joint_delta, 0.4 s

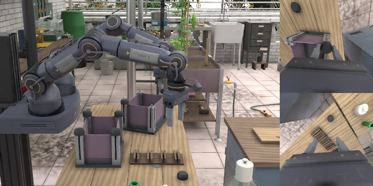R joints 17 52 3 42 -22 81 23, 617 -419 207, 0 0 -100, -59 -81 0, 66. L joints -3 58 17 60 -36 72 -85, 615 118 163, 0 0 -100, 93 -36 0, 39. Torso joints 581. Base. Camera 486 -1600 673, 0 96 -29, 100 0 0

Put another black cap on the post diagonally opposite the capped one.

L504511496507496482503461 B500500500
